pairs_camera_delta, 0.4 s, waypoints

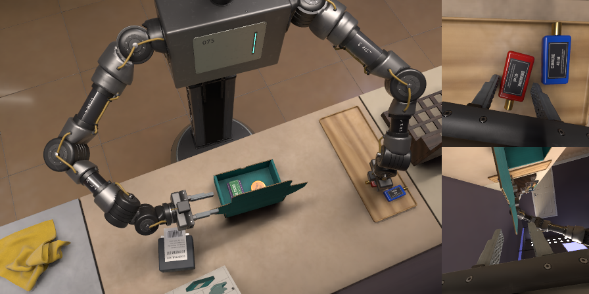R -27 176 1162, 94 -19 27, -29 -88 39, 44. L 609 134 1450, 23 36 91, 15 91 -39, 56. Base. Camera 2251, 1 -40 -92

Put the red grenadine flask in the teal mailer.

R: position x=+0 y=+0 z=+0 | L: position x=+0 y=+1 z=+0 grip=-52 | base forward=+0 left=+0 turn_left=+0.0
